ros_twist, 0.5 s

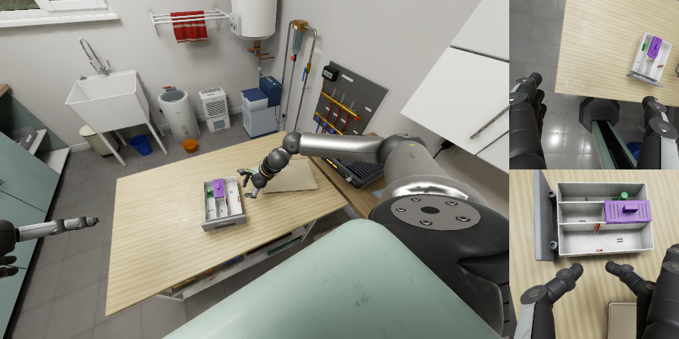R 511 -205 139, 25 45 -86, 95 -28 13, 29, tips 0 -24 144, 23 95 135, 0 23 146, -23 101 130. L 417 274 425, 37 -12 -92, -1 -99 12, 126, tips 0 76 145, 23 -74 147, 0 -74 147, -23 -74 147. Base. Head -28 50. Camera 122 -37 783, 56 -30 -77, -47 -88 0

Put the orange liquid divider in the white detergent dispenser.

right_twist: {linear: {x: 0.104, y: -0.204, z: 0.002}, angular: {x: -0.01, y: -0.01, z: 0.00}}
right_gripper: {position: 0.029}
right_thumb: {thumb_x: 0.000, thumb_y: 0.000, thumb_z: 0.000}
right_index: {index_x: 0.000, index_y: 0.000, index_z: 0.000}
right_middle: {middle_x: 0.000, middle_y: 0.000, middle_z: 0.000}
right_ring: {ring_x: 0.000, ring_y: 0.001, ring_z: -0.002}
left_twist: {linear: {x: 0.000, y: -0.001, z: 0.000}, angular: {x: 0.00, y: 0.00, z: 0.00}}
left_gripper: {position: 0.126}
left_thumb: {thumb_x: 0.000, thumb_y: 0.000, thumb_z: 0.000}
left_index: {index_x: 0.000, index_y: 0.000, index_z: 0.000}
left_middle: {middle_x: 0.000, middle_y: 0.000, middle_z: 0.000}
left_ring: {ring_x: 0.000, ring_y: 0.000, ring_z: 0.000}
cmd_vel: {linear: {x: 0.000, y: 0.000}, angular: {z: 0.000}}
head: {pan: 0.00, tilt: 0.00}
